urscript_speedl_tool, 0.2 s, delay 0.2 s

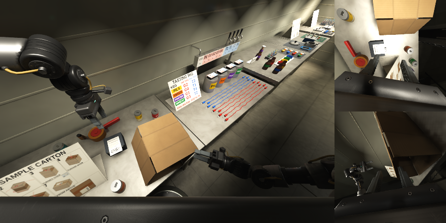R 156 603 209, -93 10 35, 6 99 -12, 44. L -295 413 293, 9 99 -10, 21 -12 -97, 59. Base. Head 0 50. Camera 786, 0 77 64, 100 0 0

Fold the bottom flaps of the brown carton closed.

speedl(in_tool([-0.002, -0.001, 0.061, 0.02, 0.01, 0.00]), a=5) # right
rq_move(255) # right
speedl(in_tool([0.000, 0.000, 0.000, 0.00, 0.00, 0.00]), a=5) # left
rq_move(117) # left
set_base([0.000, 0.000, 0.00])
set_head([0.00, 0.00])
